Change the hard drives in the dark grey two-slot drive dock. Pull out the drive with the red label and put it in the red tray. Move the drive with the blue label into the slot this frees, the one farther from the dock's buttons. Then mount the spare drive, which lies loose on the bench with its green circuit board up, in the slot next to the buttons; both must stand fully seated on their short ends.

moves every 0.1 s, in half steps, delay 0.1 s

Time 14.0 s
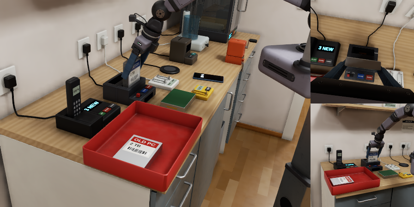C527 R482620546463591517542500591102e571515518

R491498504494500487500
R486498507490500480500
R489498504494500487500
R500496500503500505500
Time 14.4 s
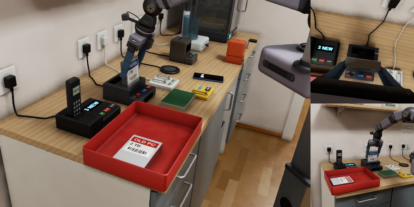C527 R480620546474596512542500591102e568524519

R509494498510500520500
R513494496511500525500
R513494496511500525500
R513492498512500523500
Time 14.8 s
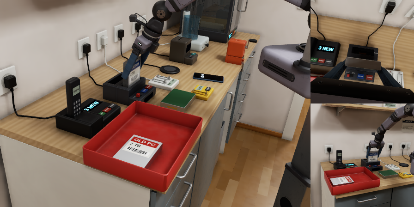C527 R482620545459589519542500591102e572512517

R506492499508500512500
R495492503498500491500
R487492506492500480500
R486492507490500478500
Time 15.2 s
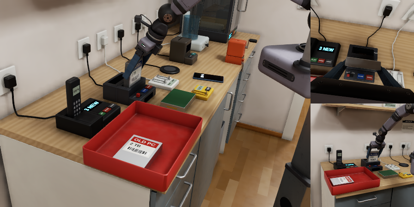C527 R482620546461590518542500591102e572513517

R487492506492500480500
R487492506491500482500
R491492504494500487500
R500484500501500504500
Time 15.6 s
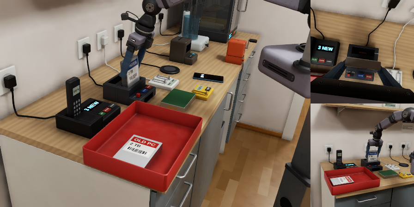C527 R479619547474596512542500591102e567525519

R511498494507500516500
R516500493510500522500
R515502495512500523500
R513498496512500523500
